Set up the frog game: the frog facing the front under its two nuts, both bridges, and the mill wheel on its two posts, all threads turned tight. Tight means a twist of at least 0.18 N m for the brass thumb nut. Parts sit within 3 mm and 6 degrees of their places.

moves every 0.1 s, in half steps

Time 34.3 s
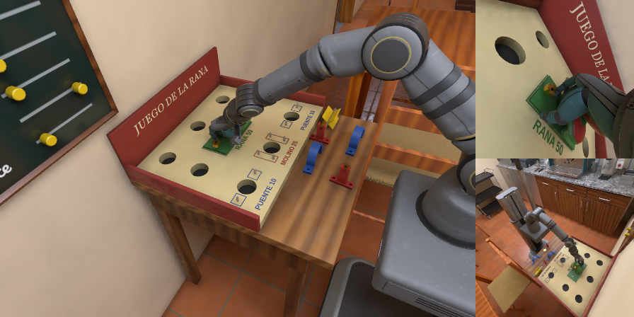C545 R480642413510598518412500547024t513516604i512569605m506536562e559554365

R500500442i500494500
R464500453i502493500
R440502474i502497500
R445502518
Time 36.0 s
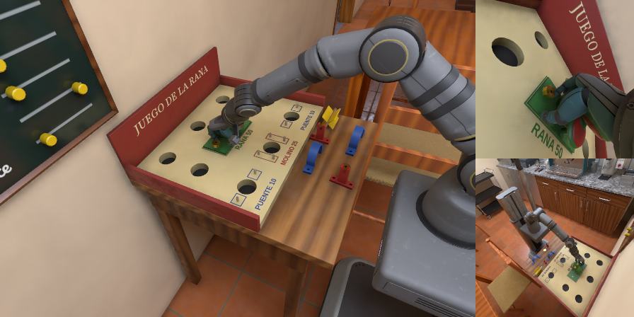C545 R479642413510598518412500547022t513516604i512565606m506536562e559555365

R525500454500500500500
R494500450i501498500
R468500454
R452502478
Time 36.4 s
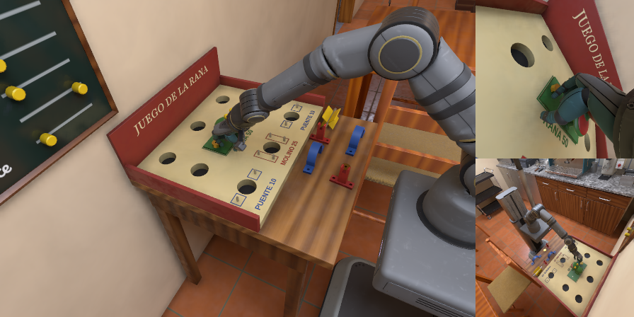C545 R481642407509598518412500547020t513516604i513560605m506536562e559551360

R448502504
R460502531i500504500
R480500548i499506500
R506500552i499508501
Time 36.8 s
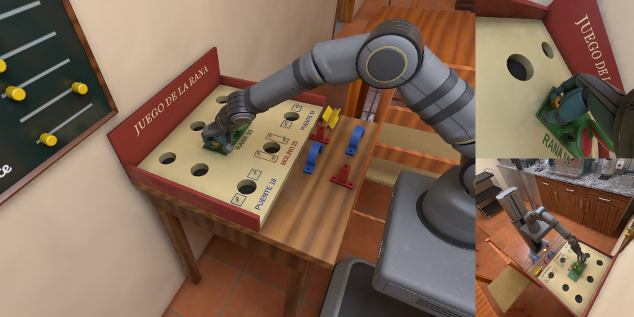C545 R473642407510598518411500546017t513516604i515555604m506536562e556556363

R528498552i498511501
R549500538i498511501
R560502520i496507501
R544500477i497499500
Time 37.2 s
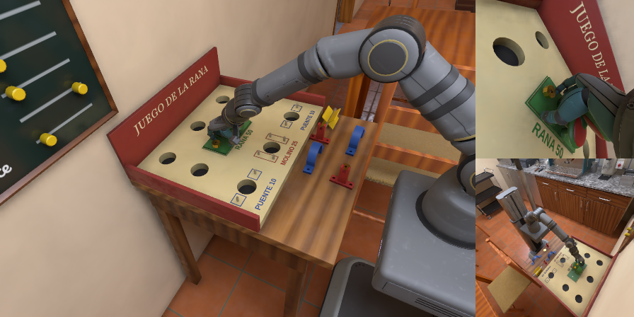C545 R479642413510598518412500547024t513516604i513569605m506536562e559555365

R523498454i498498500
R494498450i499495500
R468500452i501489500
R449500464i502485500
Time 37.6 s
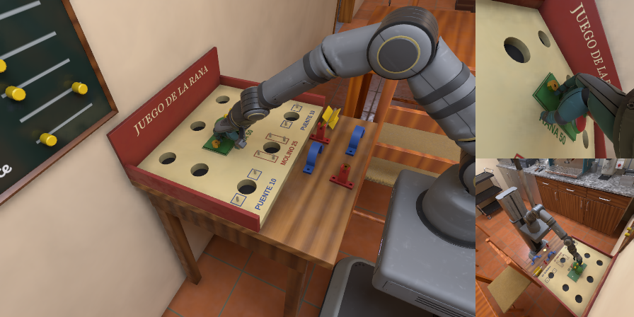C545 R482642410510598519413500549024t513516604i510569605m506536562e559551360

R437504483i502490499
R442506498i502493499
R450508506496484502500i501499500
R458510501486456501500i500507502
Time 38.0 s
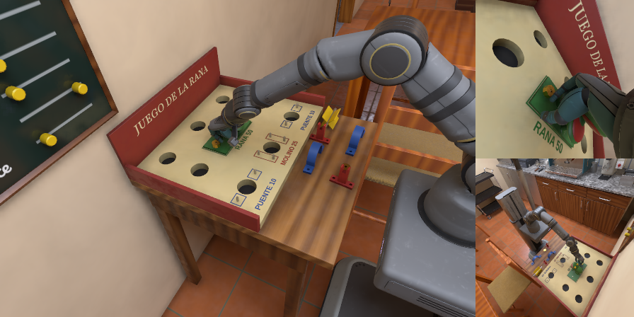C545 R478642413511598519413500550014t513516604i514548602m506536562e557556363

R460510495476426502500i499515503
R463508491466400505500i499522505
R465504489461388509500i498529506
R471500484467408511500i498536507
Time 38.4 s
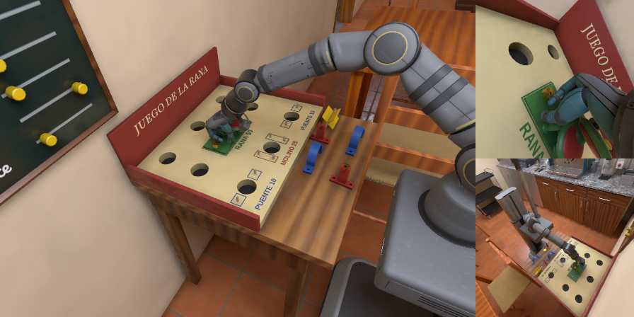C545 R476642415506599509400505509008t513516604i516537598m506536562e566567384

R477500482477440510500i498543507
Ri497550506
Ri498556504
Ri498560503
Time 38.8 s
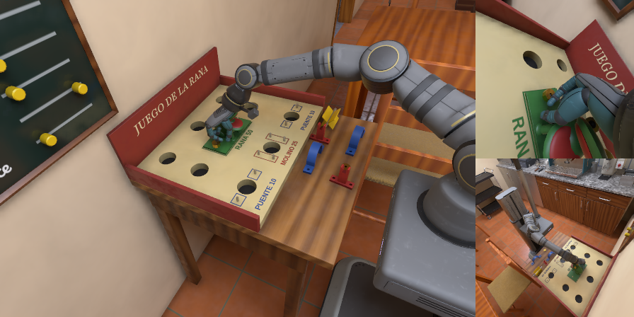C545 R475642415501600501401501483008t513516604i516536598m506536562e569578390

Ri497560502
hold
Rt499502500i497557502
R476498476t499501500i497559501
R476494476t499496500i497561500
R476488476
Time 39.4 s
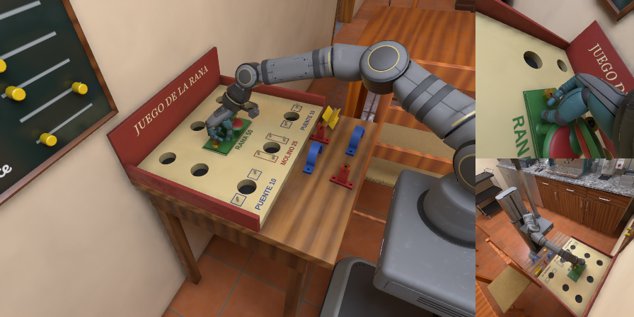C545 R475642415501600501402501483007t513517604i516537599m506536562e569578390

R476480476
R476472476t500496500
R476462476t499496500e498494496
R474460476
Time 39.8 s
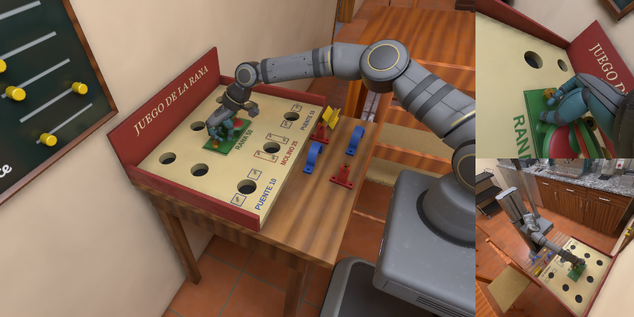C545 R476642415502600501402503482011t514514604i516539601m506536562e569577390

R474460476t498497500i497560498
hold
Rt499499500i499531496
Rt500501500i500483502
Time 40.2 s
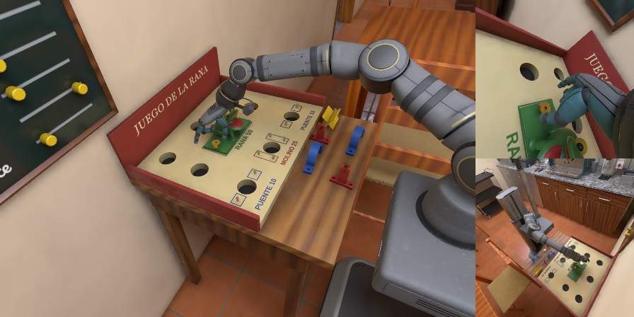C545 R472637411500600500402501482041t512511604i512594601m506536562e568576389

Ri500473504
Ri500480502
Rt500501500i500490500
hold
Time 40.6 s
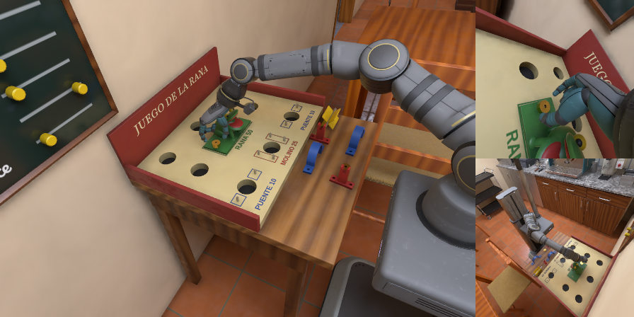C545 R472637412500600500402500482027t513512604i512567605m506536562e568577389

R500500502
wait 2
Rt500499500
R502500500
R502504500t501504500i501495500
R502516500500502502500t500502500i500498500
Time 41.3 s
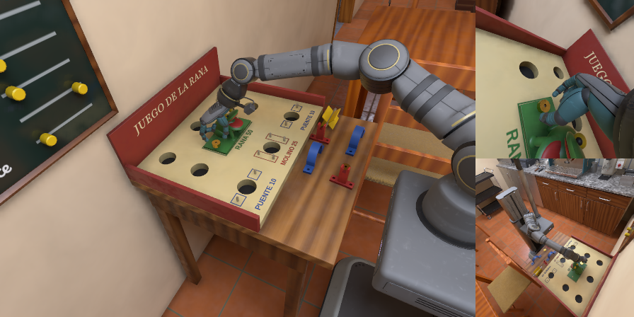C545 R472637412500600500402500482025t513513605i513565605m506536562e569577389

R500526500t500503500i500497500
R500530500t500510499i501491499m500500498
R500526500500500500500t500503500i500498500m499500500
R500516500t500499500i500502500
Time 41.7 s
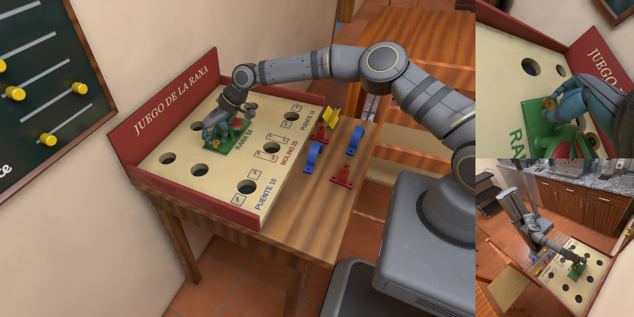C545 R472641412499600500401499483015t513520604i513558605m505536561e569578390

Ri500505501
Rt500497500
hold
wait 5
R500500498500496500500t500505500i499494500
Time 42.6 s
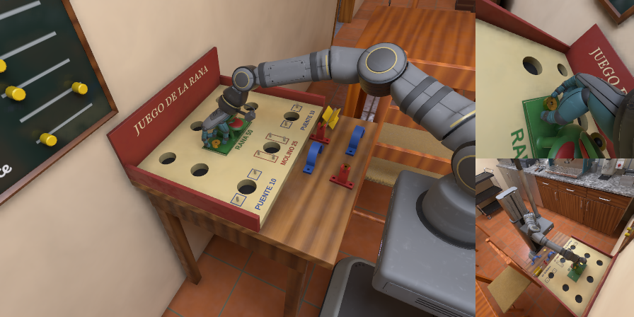C545 R472642412500600500402500483021t513516604i513563606m505536562e568579390

R500500498500494500500
R500500500500500500500t500505500i500494500
R500500500500508500500t500504500i500493500
Rt500504500i500493500
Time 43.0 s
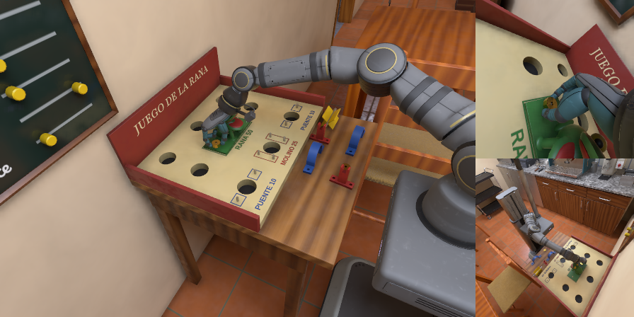C545 R472642412500600500401500483013t513521605i513557606m505536562e568579390

R500498500500510500500t500504499i500493498
R500498500500518500500t502516495i503483493m501501499
R500498500500532500500t503526490i505473488m501500497
R500498500500542500500t503529488i505471486
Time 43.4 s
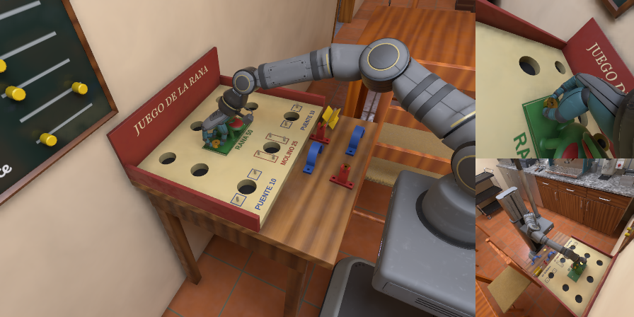C545 R472642412500600500400500494010t513523604i514554605m506536560e569576389

R502498502500548500500t503529488m500500497
R500498502500550500500t503526490i503475489m500500497
R502498502500552500500t503518494i501482493
R502498502500552500500t504514496i500486495m500500497
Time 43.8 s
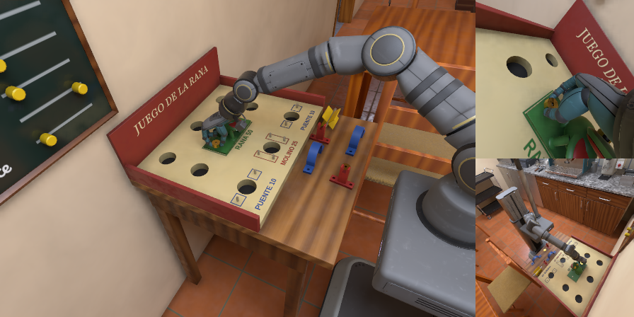C545 R472642412500600500402500521009t511523604i514554605m506536557e567568385

R502498502500552500500t504513497i500487496
R502498504500552500500t504516495i502483494m500500498
R502498502500552500500t504519494i503480493m500501498
R502498502500552500500t503522492i504477491
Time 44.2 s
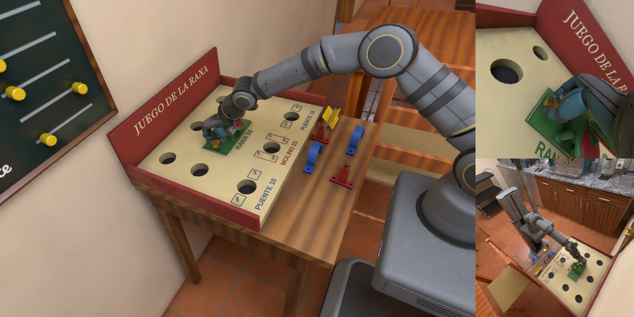C545 R472643412500600500412500547010t513524604i513555605m506537554e562561376

R502498502500552500500t503524491i505474489
R502498502500552500500t503526489i504472487
R502498502500552500500t504527488i505470486
R502496502500552500500i505471486
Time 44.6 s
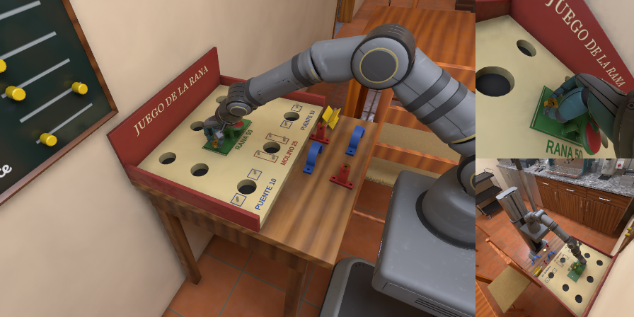C545 R472643412500600499428500570009t513525604i513555605m506537553e556559366

R502496502502552500500
R504496502502552500500
R504496502502552500500
R504496502500552500500
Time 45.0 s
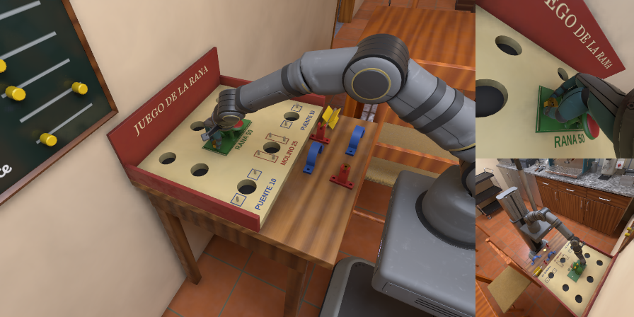C545 R472642412499600500450500587009t513525604i514555605m506537553e551560359

R504496502500550500500
R504496502500538500500
hold
hold
